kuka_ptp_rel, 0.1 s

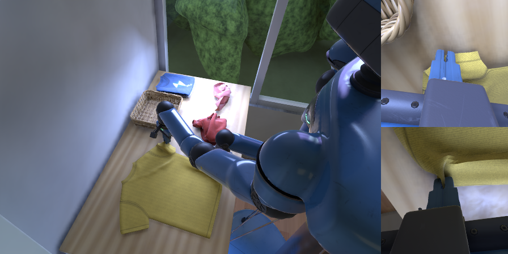R joints -31 -8 117 0 -108 -78, 344 -57 27, 2 2 -100, 94 33 3, 4. L joints -25 45 42 1 -85 -75, 629 -41 37, 3 -3 -100, -98 17 -3, 4. Torso joints 661. Base. Camera 90 542 1036, 37 -54 -75, -80 -59 3

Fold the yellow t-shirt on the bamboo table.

R: PTP_REL {A1 -0.11, A2 0.25, A3 -0.83, A4 -0.25, A5 -0.12, A6 0.07}
R: GRIP(1.5)
L: PTP_REL {A1 -0.29, A2 2.62, A3 -6.25, A4 -0.31, A5 2.74, A6 -0.85}
L: GRIP(1.3)
